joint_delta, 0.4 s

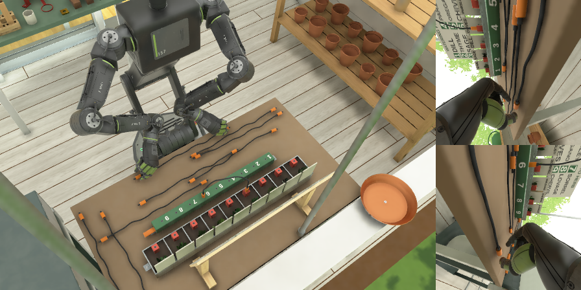R joints 75 46 -129 122 11 -106 79, 381 -340 829, 3 -79 -61, 100 3 1, 15, tips 15 26 124, 15 68 126, 6 43 74, -10 40 66, -21 39 60. L joints 78 -6 -127 97 51 -115 96, 374 79 828, 1 79 -61, -100 0 -1, 14, tips 15 -26 125, 15 -67 126, 6 -43 74, -10 -40 66, -21 -40 59. Torso joints 443. Base. Camera 1137 -503 2206, -43 31 -85, 55 83 3

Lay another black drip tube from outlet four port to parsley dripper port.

R471490506473483510505501t500500499i500500500m500500500r500500500l500500500 L477499496478480505494499t500500500i500500500m500500500r500500500l500500500 B500500500
